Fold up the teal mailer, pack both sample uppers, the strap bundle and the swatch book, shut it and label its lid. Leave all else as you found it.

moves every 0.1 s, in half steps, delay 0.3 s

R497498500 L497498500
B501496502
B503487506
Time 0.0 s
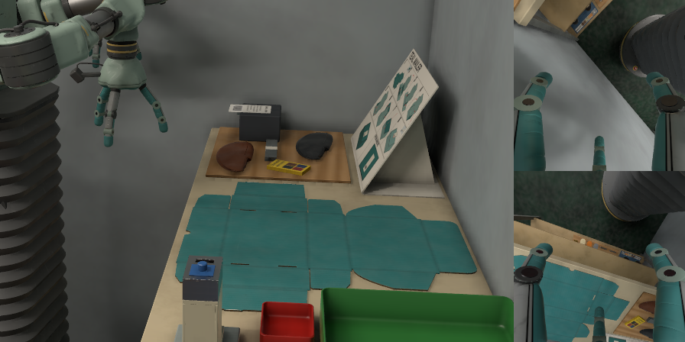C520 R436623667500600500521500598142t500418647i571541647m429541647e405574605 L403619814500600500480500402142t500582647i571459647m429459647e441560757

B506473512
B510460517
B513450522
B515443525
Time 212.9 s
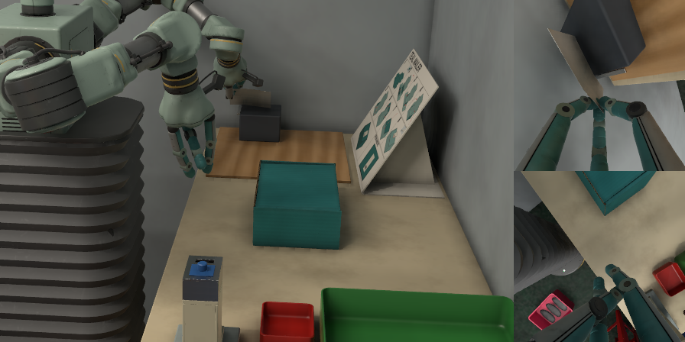C520 R478619608515596524540516410030t500534630i512513655m484508655e431571535 L487636809504571570496570429000t500508646i506495646m494496646e435568810

L497492500
hold
hold
L497498500
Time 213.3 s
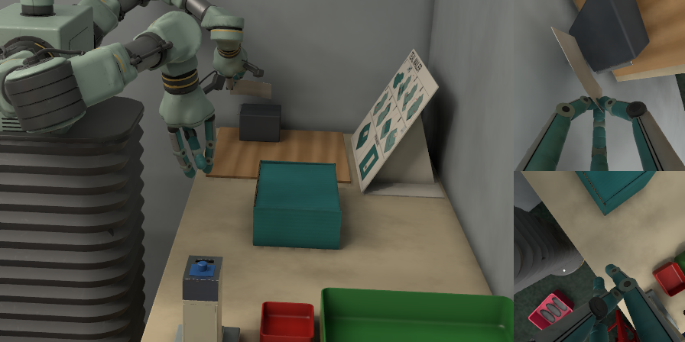C520 R478619607515596524540516410030t500534630i512513655m484508655e431571535 L487631809503571570496570429000t500508646i506495646m494496646e433565810

B500496500
B500486500
B500471500
B500457500
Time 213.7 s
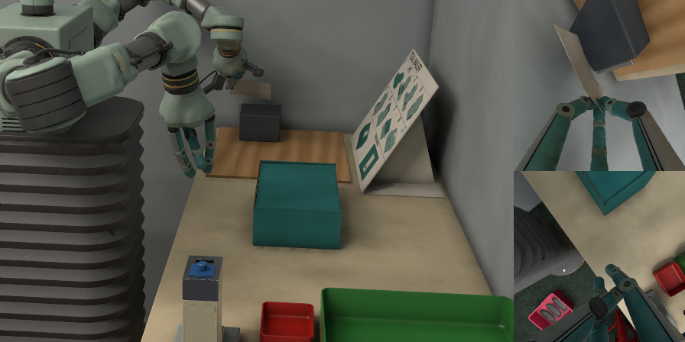C520 R478619608515596524540516410030t500534630i512513655m484508655e431571535 L487631809503571570496570429000t500508646i506495646m494496646e433565810

B500446500
B500441500
B500441500
B500446500
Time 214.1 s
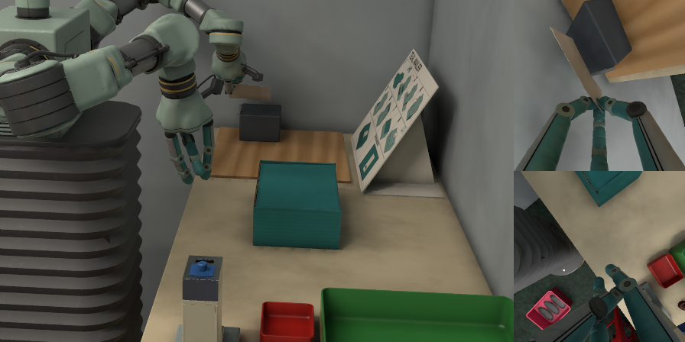C520 R477619595515596523540516410030t500534630i512513655m484508655e430572525 L486631796503571570497570429000t500508646i506495646m494496646e433565799

B500456500
B500470500
B500486500
hold
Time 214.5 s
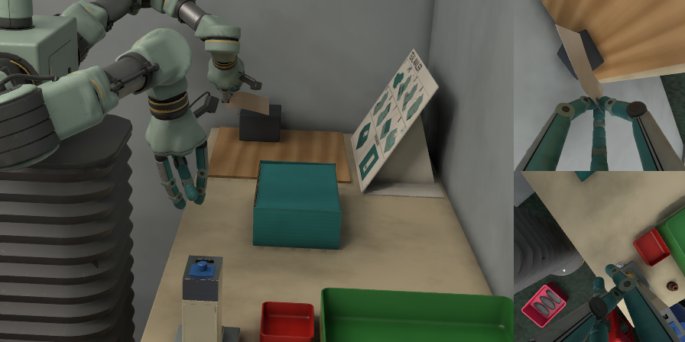C520 R477619569515596524540516410030t500534630i512513655m484508655e430571501 L485630771503571571496571429000t500508646i506495646m494496646e432565775

hold
hold
hold
hold
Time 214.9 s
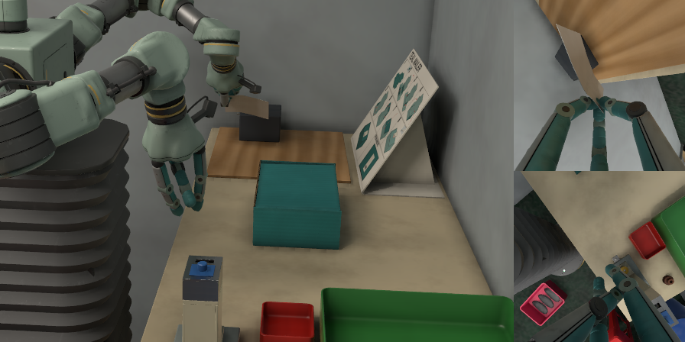C520 R476619565515596524540516410030t500534630i512513655m484508655e430571493 L485631766503571570496570429000t500508646i506495646m494496646e431566767

hold
hold
hold
L500496480
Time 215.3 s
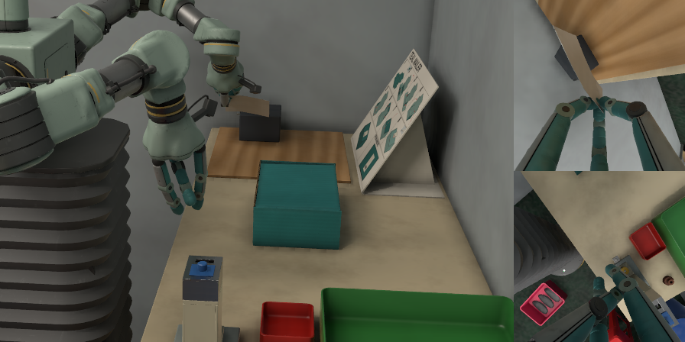C520 R476619565515596524540516410030t500534630i512513655m484508655e429571493 L485631766503571570496571429000t500508646i506495646m494496646e432565767

L504492453
L509488414
L515486385
L516484367
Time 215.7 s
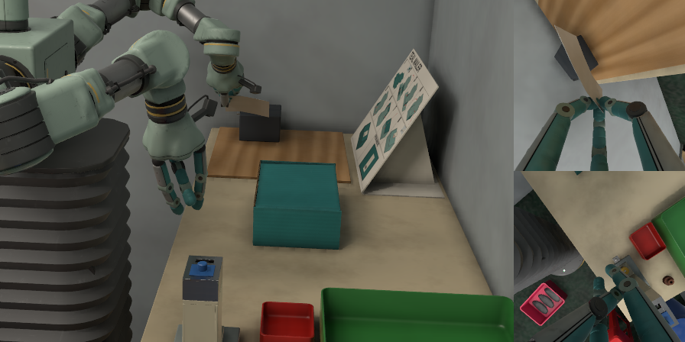C520 R476619565515596523540516410030t500534630i512513655m484508655e429571493 L485631765503571570497570429000t500508646i506495646m494496646e432565767

L519484361
L521488363e606486408
L525492364e603494402
L528496364
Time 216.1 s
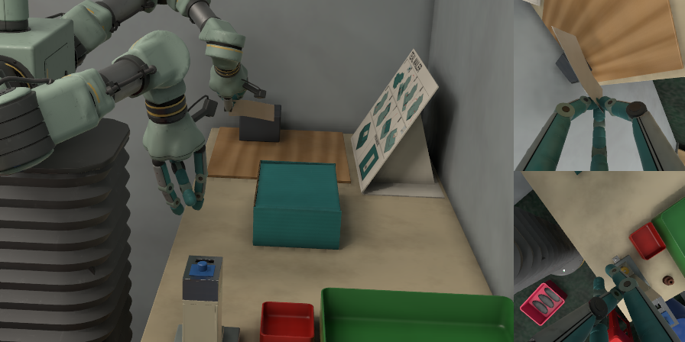C520 R477619565515596523540516410030t500534630i512513655m484508655e429571493 L488629746503571571496571429000t500508646i506495646m494496646e445559758

L532496363e591492382
L533498364500498500500e584492375
L533498364e576498372
L532498366e567506375
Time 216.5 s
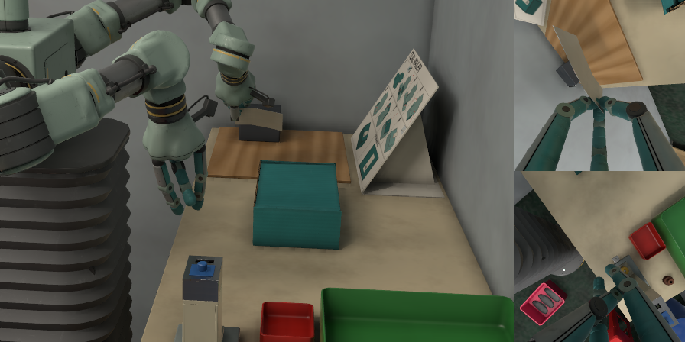C520 R477619565515596523540516410030t500534630i512513655m484508655e429571493 L493628723503571571496571429000t500508646i506495646m494496646e463557743

L535500365
L538504368
L542510370
L545514373499500499500
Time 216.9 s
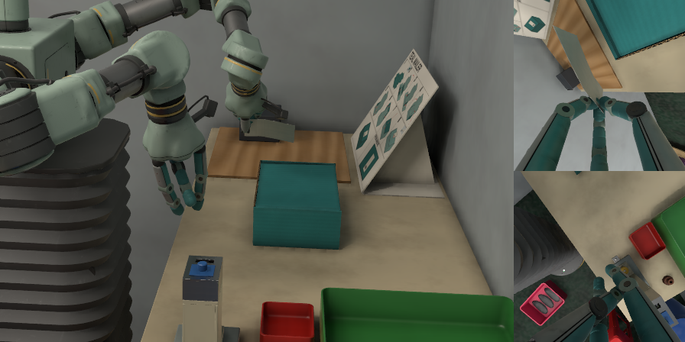C520 R477619565515596524540516410030t500534630i512513655m484508655e429571493 L500628700503570571497571430000t500508646i506495646m494496646e476556722

L546518377
L542516395
L532512419e512530414
L518506453
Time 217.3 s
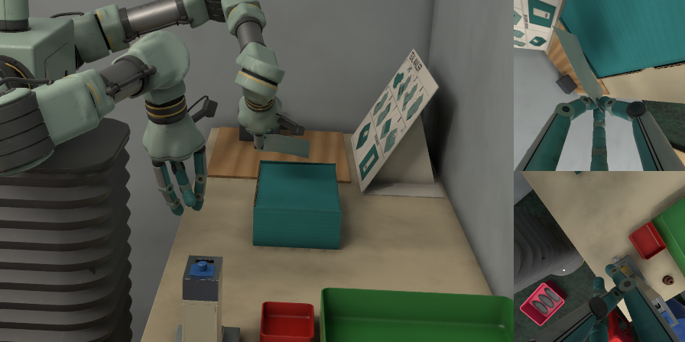C520 R477619565515596524540516410030t500534630i512513655m484508655e429571493 L507630678502570571497571430000t500508646i506495646m494496646e484558700

L507502479
hold
hold
hold
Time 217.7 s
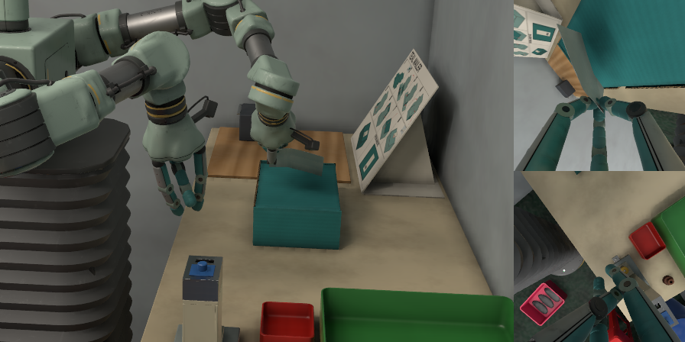C520 R477619565515596524540516410030t500534630i512513655m484508655e429571493 L513632665502571571497571429000t500508646i506495646m494496646e487562685

hold
L500502503t500486492i482512487m518511487
L500508506t500478485i472518475m528517475
L503518508t500474482i469520470m532519470
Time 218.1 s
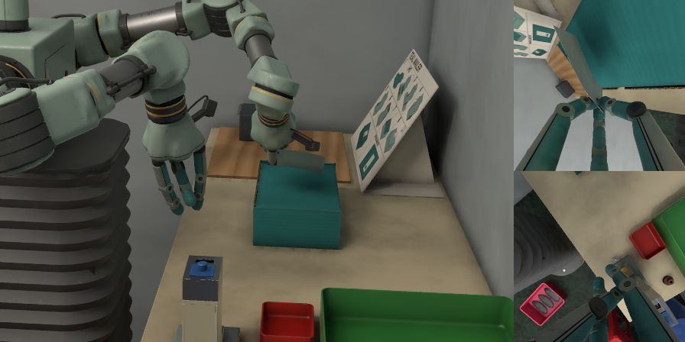C520 R476619565515596524540516410030t500534630i512513655m484508655e429571493 L513632665503571571497571429000t500508646i506495646m494496646e487563684

L503524508500498500500i469519470m532518470
L504528504506498500500t500475482
L503528500513498499500
L501528493521500498500
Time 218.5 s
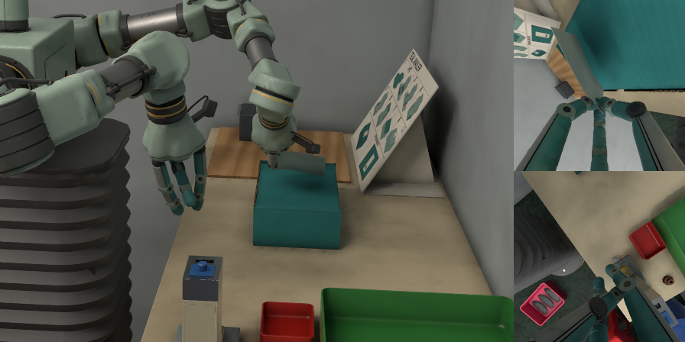C520 R476619565515596524540516410030t500534630i512513655m484508655e429571493 L513634665503571571497571429000t500507645i504496645m494497645e487564684

L499526490530500498500
L497526486535500498500
L497524486537500497500
L497518489533500498500
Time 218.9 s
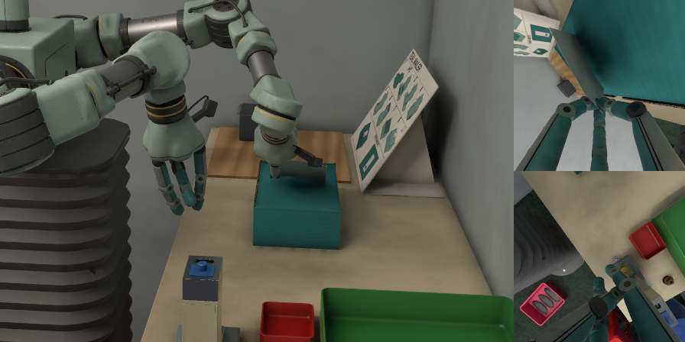C520 R477619565515596524540516410030t500534630i512513655m484508655e429571493 L514639665502565576498576435000t500507645i504496645m494497645e488568680

L497514492524500498500t500481487i476515479m525514479
L497506497516500499500t500493496i491506494m509505494
Lt500501500i501500500m499500500
Lt500502500i502499500m498499500
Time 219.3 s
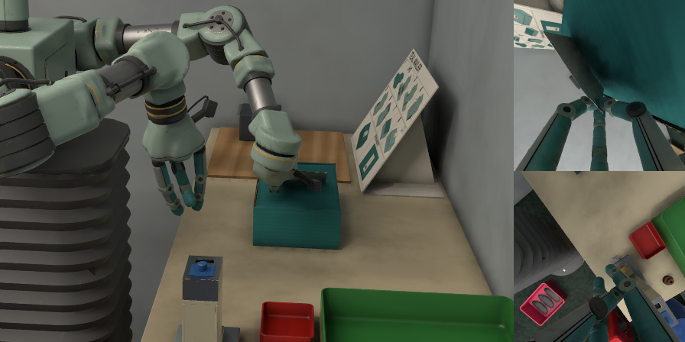C520 R477619565515596524540516410030t500534630i512513655m484508655e429571493 L514643663502548588499588452000t500507645i504496645m494497645e487573665

Lt500503500i502499500m498498500
Lt500504500i503498500m497498500
Lt500509500i507496500m494496500
Lt500510501i507497501m494496501
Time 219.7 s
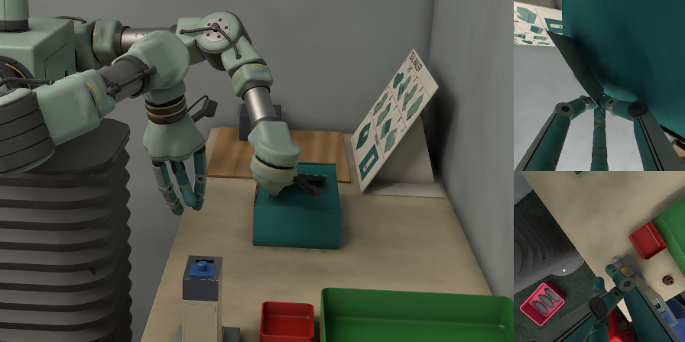C520 R476619565515596524540516410030t500534630i512513655m484508655e429571493 L514643662502544590499590456001t500509646i507495646m492496646e486575660

Lt500509501i506497501m495497501
Lt500506501
L497498503499500501500
L497500503493502501500i501500500
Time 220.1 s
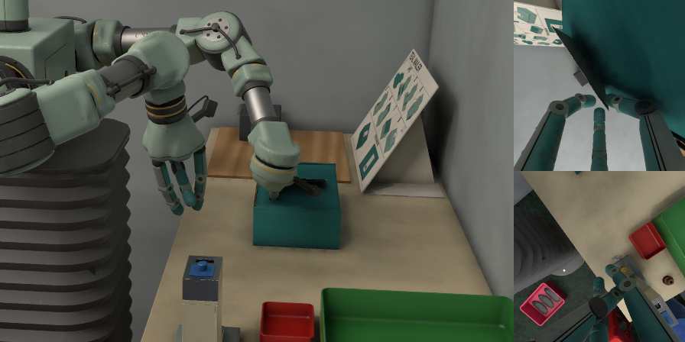C520 R477619565515596524540516410030t500534630i512513655m484508655e429571493 L514643662503544590499590456017t500519646i513492646m487492646e486575660

L499502504483502503500t500500501i502500500m498499500
L500504508472502503500t500499500
L500504514460502503500t500499500i502499500m498499500
L500504517453502504500e517500607
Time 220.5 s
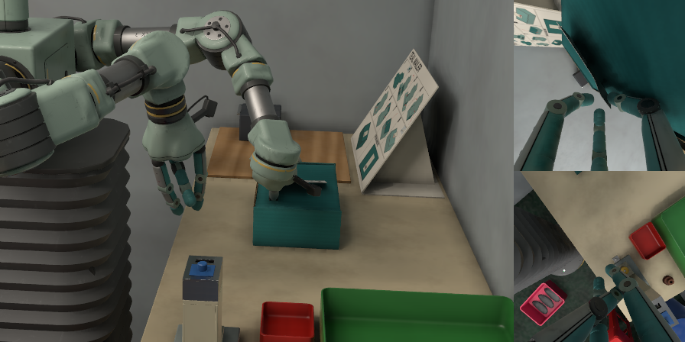C520 R476619565515596524540516410030t500534630i512513655m484508655e429571493 L514643662503546589498589454022t500522647i515491647m485491647e486574660

L499502516451502504500i501499500m499499500e513504614
L499500516451502504500e509510610
L500498514452502503500i501499500m498499500e502512612
L500498514453502504500e498518607
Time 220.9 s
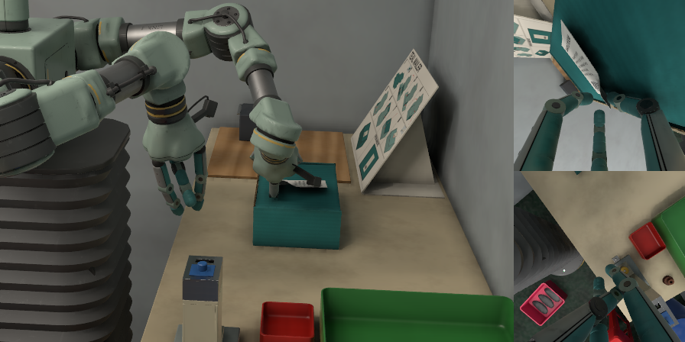C520 R476619565515596524540516410030t500534630i512513655m484508655e429571493 L515645664503564577496577436024t500522647i517490647m483490647e488573673

L500498514452502506500t500501500i502499500
L500500514451502504500
L499502516451502504500t500502500m499499500
L500502517452502503500
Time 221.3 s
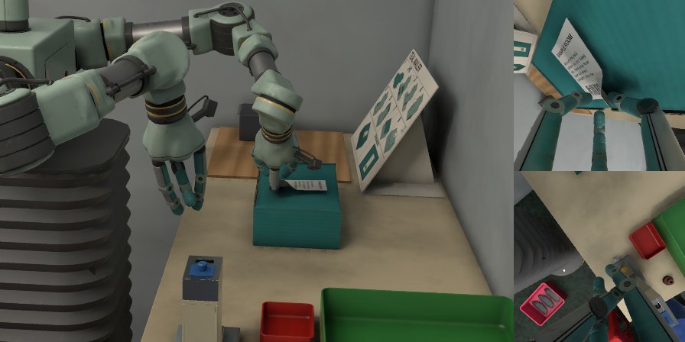C520 R477619565515596524540516410030t500534630i512513655m484508655e429571493 L515646665502583556493556417026t500522647i518489647m482489647e489574693

L499502516452504503500t500502500i501499500m498499500
L500502514451504502500
L500504511451504502500t500502499i502499500
L500506511453502502500
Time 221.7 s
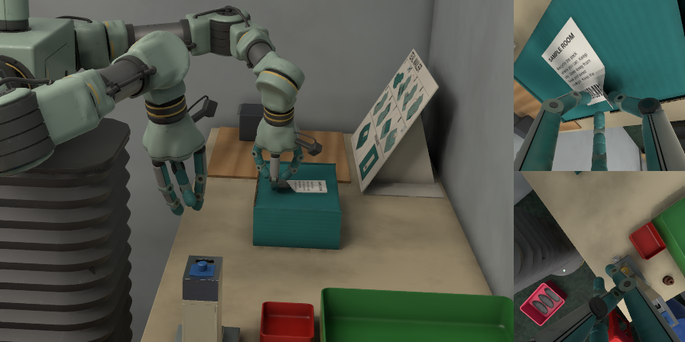C520 R476619565515596524540516410030t500534630i512513655m484508655e429571493 L515647667501595531491530405029t500524647i519489647m481489647e486579710

L500506511458502503500t500502500m499499500
L500504508467502502500t500501500
L500504506480502500500t500501500i501500500m499499500
hold
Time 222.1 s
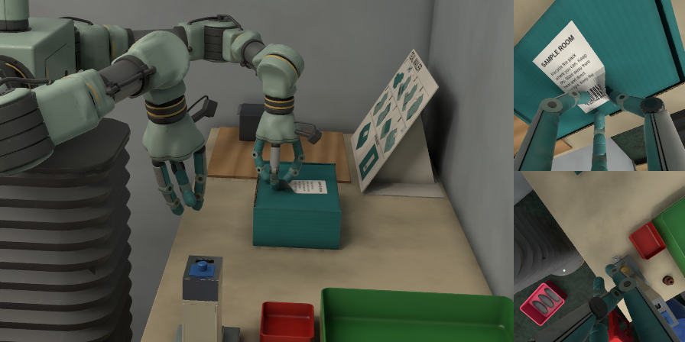C520 R476619565515596524540516410030t500534630i512513655m484508655e429571493 L515648667500600503489503401033t500526646i521488647m479488647e481587725

L499502499497500500500t500503500i504498500m497498500
Lt500503500i505497500
L499500496t500505500i508496500m496498500
L496500496t500505500i509496501m496498500
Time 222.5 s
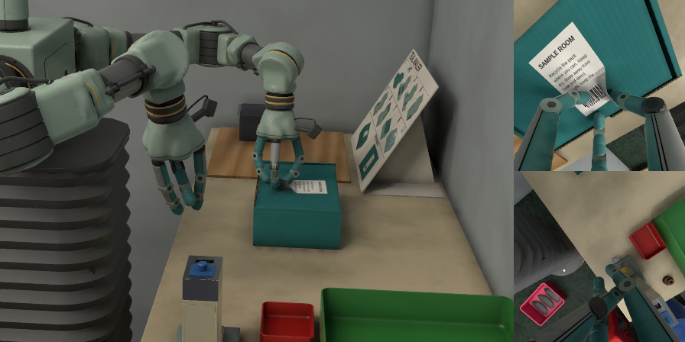C520 R476619565515596524540516410030t500534630i512513655m484508655e429571493 L515648668500600492488492401035t500527646i521488646m478487647e477592732

L496500496t500504500i510495501m494497500
L497500497i510495501
L497500497t500503500i512494501m495497500
L499500499t500503500i511495501m496498500
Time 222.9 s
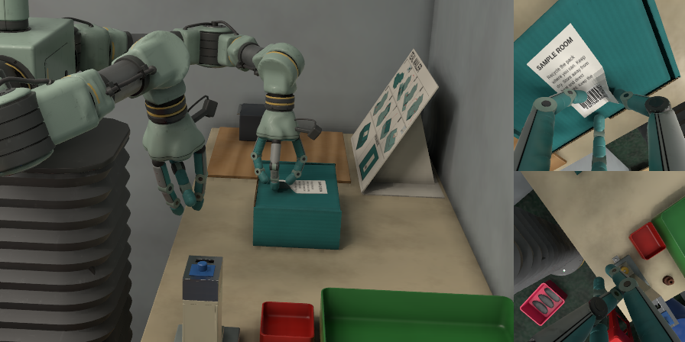C520 R477619565515596524540516410030t500534630i512513655m484508655e429571493 L515649667500600491488491401045t500533646i525485645m474485647e477592732

L499500499
L499500499i508497502
Li506498502
Lt500499500i505498502m501501500
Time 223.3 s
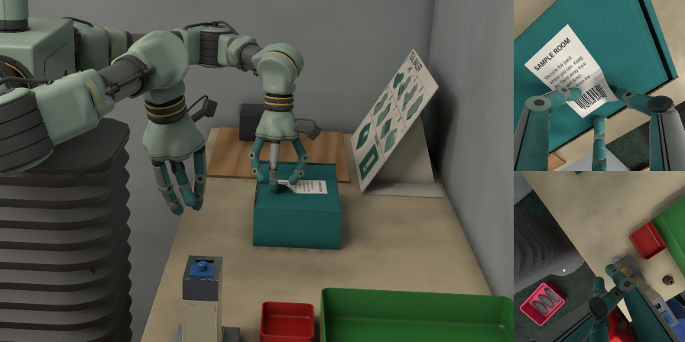C520 R476619565515596524540516410030t500534630i512513655m484508655e429571493 L515648667500600491488491401057t500536646i533481645m469482647e477592731

Lt500496499i496503500m506504498
Lt500492498i491506498m510506497
Lt500492498i489507498m510506497
Lt500496499i492505498m506503498
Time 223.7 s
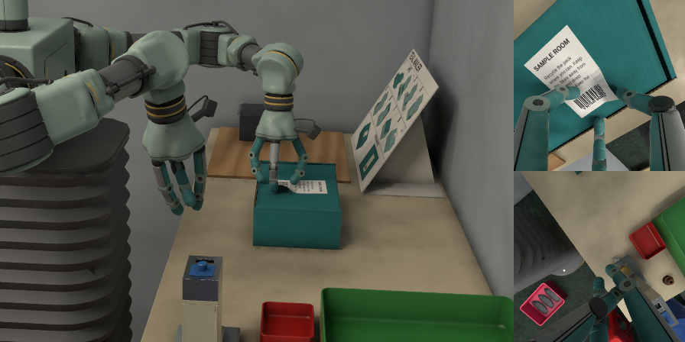C520 R476619565515596524540516410030t500534630i512513655m484508655e429571493 L515648666500600491488492401059t500536646i535480646m468482647e477592731

L497498500t500503501i500500501m497498501
L497498497t500511502i509494502m488493503
Lt500513502i512493502m485492503
L499494496t500509501m490494502
